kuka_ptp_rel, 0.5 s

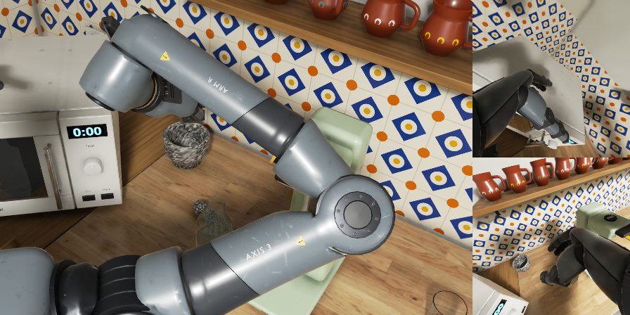R joints -7 106 50 128 -101 103 -42, 435 -303 1350, 68 15 -72, 9 -99 -12, 49, tips 17 17 124, 27 81 125, 6 83 125, -16 83 121. L joints 52 49 -20 107 -126 68 -71, 615 21 1305, 32 -86 -40, -86 -44 26, 96, tips 17 13 122, 29 -106 124, 6 -107 125, -18 -107 121. Torso joints 755. Camera -291 -247 1831, 74 -20 -64, -20 -98 6

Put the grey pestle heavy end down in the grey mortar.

R: PTP_REL {A1 -3.90, A2 16.06, A3 -3.01, A4 -0.14, A5 15.46, A6 -8.53, A7 32.96}
R: GRIP(56.3)
R: SET_thumb({thumb_x -0.1, thumb_y -0.8, thumb_z -0.3})
R: SET_index({index_x -0.3, index_y 0.3, index_z 0.0})
R: SET_middle({middle_x 0.0, middle_y 1.3, middle_z 0.1})
